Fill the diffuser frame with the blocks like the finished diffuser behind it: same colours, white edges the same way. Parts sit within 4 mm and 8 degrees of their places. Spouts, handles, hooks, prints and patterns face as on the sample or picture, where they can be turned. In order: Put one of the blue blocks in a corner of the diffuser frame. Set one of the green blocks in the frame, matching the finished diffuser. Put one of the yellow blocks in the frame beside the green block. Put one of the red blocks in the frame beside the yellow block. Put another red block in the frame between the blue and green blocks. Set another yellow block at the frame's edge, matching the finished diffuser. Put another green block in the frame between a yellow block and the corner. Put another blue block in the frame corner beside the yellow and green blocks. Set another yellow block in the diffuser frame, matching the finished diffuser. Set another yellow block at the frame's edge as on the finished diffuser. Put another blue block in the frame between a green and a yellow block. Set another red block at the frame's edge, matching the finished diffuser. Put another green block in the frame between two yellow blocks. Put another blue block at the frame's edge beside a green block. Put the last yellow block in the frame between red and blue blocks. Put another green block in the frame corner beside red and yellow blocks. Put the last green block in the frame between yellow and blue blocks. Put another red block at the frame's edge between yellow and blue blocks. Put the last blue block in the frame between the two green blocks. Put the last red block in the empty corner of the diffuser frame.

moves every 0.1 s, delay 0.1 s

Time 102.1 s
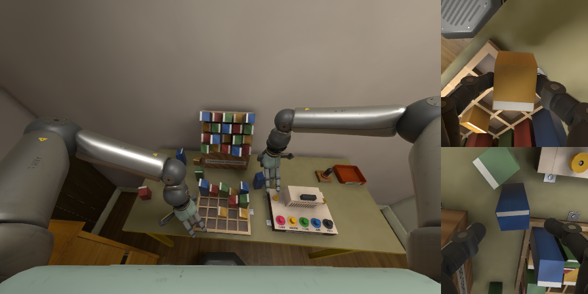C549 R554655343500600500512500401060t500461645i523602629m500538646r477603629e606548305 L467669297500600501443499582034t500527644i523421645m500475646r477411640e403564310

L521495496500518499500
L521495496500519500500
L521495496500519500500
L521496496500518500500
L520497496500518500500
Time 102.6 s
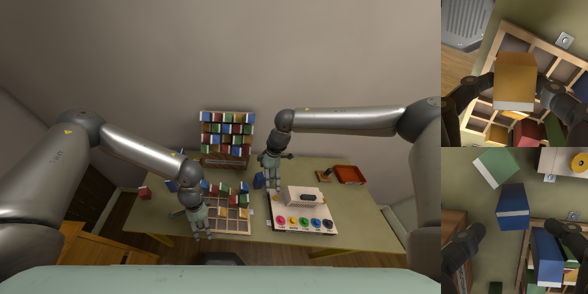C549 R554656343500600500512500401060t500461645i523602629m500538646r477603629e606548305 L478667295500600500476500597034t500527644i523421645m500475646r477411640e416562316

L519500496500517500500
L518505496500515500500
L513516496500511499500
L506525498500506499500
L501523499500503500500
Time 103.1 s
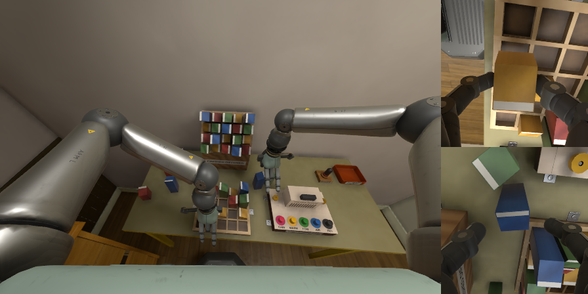C549 R554656343500600500512500401060t500461645i523602629m500538646r477603629e606548305 L488670294500600500505500600034t500527644i523421645m500475646r477411640e427565318

L500516499
L500509499
hold
hold
hold
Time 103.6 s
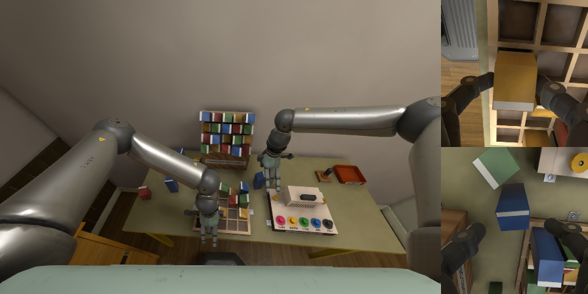C549 R554656343500600500512500401060t500461645i523602629m500538646r477603629e606548305 L489678294500600500508500600034t500527644i523421645m500475646r477411640e429571317

L499499499
hold
L498499499
hold
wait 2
R498511499500499500500t500503500m500497500
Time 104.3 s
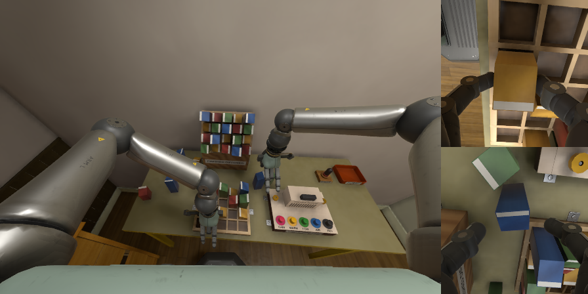C549 R554656343500600500512500401060t500461645i523602629m500538646r477603629e606548305 L489678294500600500508500600034t500527644i523421645m500475646r477411640e428571317

R497521500t500507500m500493500
R498521500t500510500m500490500e494510506
R499516500t500512500m500488500 L499500499
R499509499t500502500m500496500
R499505498t500510498i500497503m500485496r500496503 L499501498501500500500
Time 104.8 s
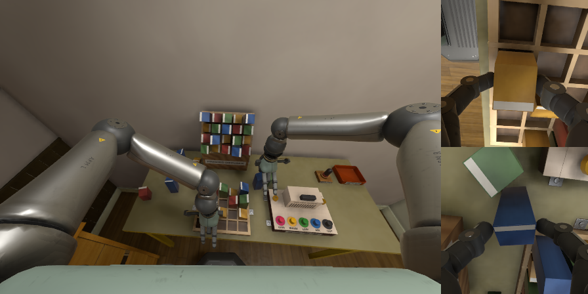C549 R553666344500600500513500401040t500470645i523602629m500528646r477603629e604553307 L489679293500600500507500600034t500527644i523421645m500475646r477411640e429571317

Rt500502500i500501500m500500501r500500501 L500502499
Rt500501500m500500501 L500505499
R500496499t500509498i500499501m500487497r500499501 L499506499
R500492499t500517495i500496504m500472490r500495504 L499506499
R499485499t500523492i500493506m500465484r500494505 L499505499
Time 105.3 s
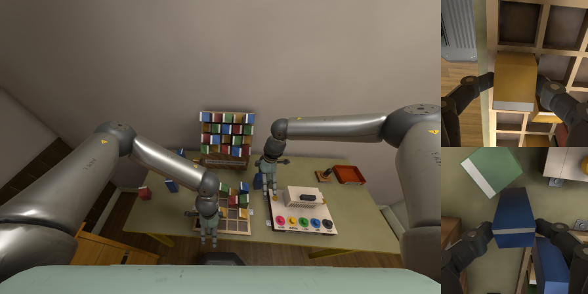C549 R553666343500600500513500401036t500472645i523601631m500526647r477601630e604554307 L489681293500600500507499600034t500527644i523421645m500475646r477411640e429573317

R499479499i500492506m500467485r500494505 L499504498
R499477499t500524491i500493505m500466484r500494505 L499503498
R499480498i500494504r500493505
R499488499i500493504r500493504 L500500500
Ri500493504r500493504
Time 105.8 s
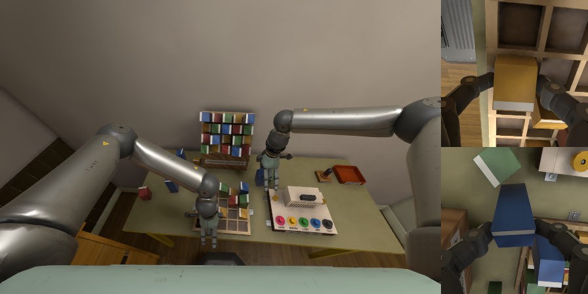C549 R553656344500600500513500401034t500473644i523591638m500524646r477591638e606549306 L489683293500600500508500600034t500527644i523421645m500475646r477411640e429574316

Ri500493504r500493504
Ri500493504r500493504
Ri500493503r500493504
hold
R499498499i500496502r500496502
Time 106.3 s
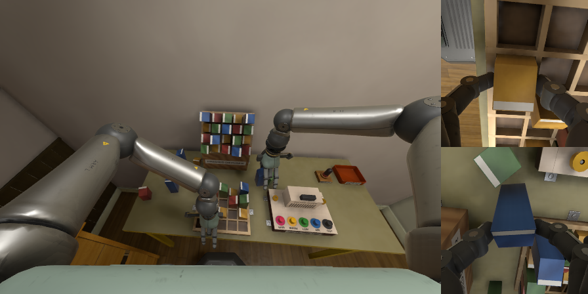C549 R553656344500600500513500401034t500473644i523580644m500524646r477581644e605549306 L489683293500600500508500600034t500527644i523421645m500475646r477411640e429574316

R498498499
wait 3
Lt500488497m500518495
Lt500500499m500501500
Lt500501500m500499500
hold
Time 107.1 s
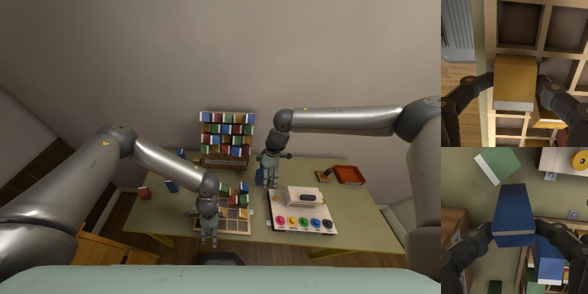C549 R553656344500600500513500401034t500473644i523578645m500524646r477579645e605549306 L489683294500600500508500600036t500528645i523421645m500474646r477411640e429574316

Lt500501500
L499499498m500500499
L499498498t500505500i500498499m500496500r500499499
L499496499t500509500i500488493m500491500r500493495
L499491500t500511500i500484491m500489501
R499498499 L498485500t500508500i500484490r500492494e498487503
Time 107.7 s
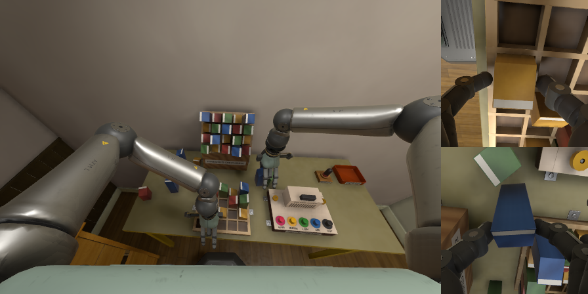C549 R553656344500600500513500401034t500473644i523578645m500524646r477579645e605549306 L489682293500600501507499600048t500534645i523416642m500468646r477408638e429574316

R499494499 L493474504i500487490m500496500r500494495e492479503
R500487498 L487464511i500491493e481471502
R499476498e501486498 L479463520500499500500r500496497e470466499
R498468498e501481497 L472468525500498500500i500496497r500496496
R495463498e500480497 L469469529500498500500
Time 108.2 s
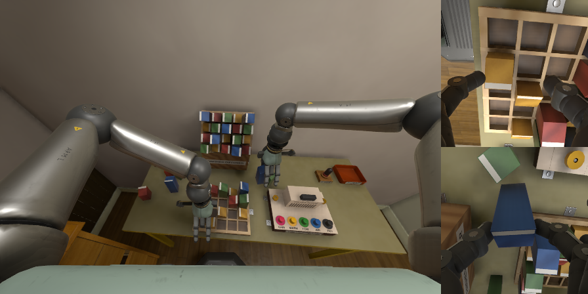C549 R553648344500600500513500401034t500473644i523578645m500524646r477579645e606545305 L482666300500600501506499600060t500540645i523398630m500462646r477401633e421561317

R491463495500501500500 L468472530500498500500r500497497
R483470490500502501500e494483500 L467479531500498500500
R475477485500503501500e487478503 L466486533500498500500
R469480482500503501500e483482506 L464491536500497500500
R467483480499504501500e484490507 L462496536500497501500
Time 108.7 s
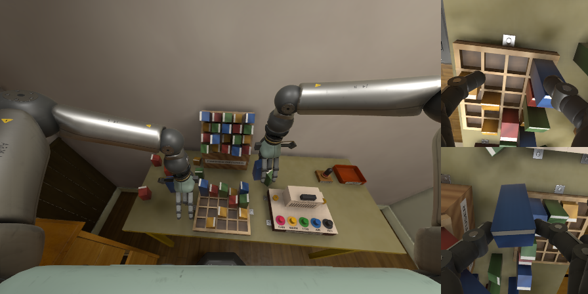C549 R544632339499600501509501400034t500473644i523578645m500524646r477579645e605534304 L464654318501600500502500600060t500540645i523397629m500462646r477398630e400548309

R465486480499504501500e482495509 L463499536501498501500
R465488479500504501500e481494509 L463498536501498500500
R465494479500504502500 L464498535500497500500
R465498479500504502500 L464499534500497501500
R466504479500504502500 L465500535501498501500
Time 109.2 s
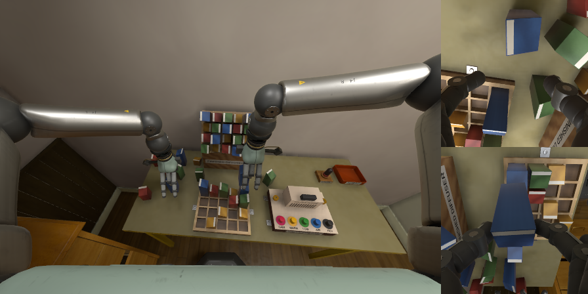C549 R525626328496600500501500400034t500473644i523578645m500524646r477579645e595530308 L444653338501600500497500600060t500540645i523397629m500462646r477398630e390546302

R466509480500503502500 L465502535501498500500
R468514481500503501500 L464504535501497500500
R472518483500503501500 L465506534501497501500
R481526487e480516509 L466510533500498501500
R490533492500501501500 L467513533500498500500
